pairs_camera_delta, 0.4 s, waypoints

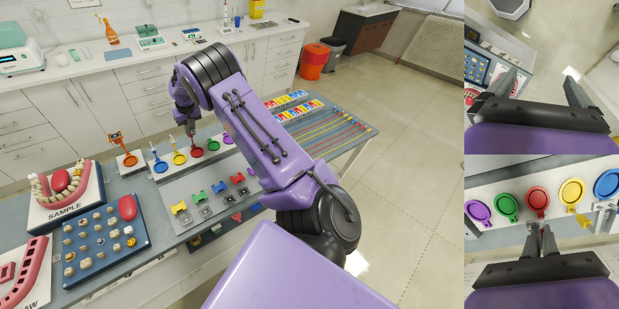R -173 -94 807, -5 60 80, -86 38 -33, 12. L -533 379 74, 0 66 75, -61 59 -53, 94. Base. Head -53 48. Camera 650, 0 -66 -75

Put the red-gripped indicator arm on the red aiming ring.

R: position x=+0 y=+6 z=+6 rotation rx=+0.0 ry=+0.0 rz=-0.1 grip=+24 | L: position x=+0 y=+0 z=+0 | base forward=+0 left=+0 turn_left=+0.0
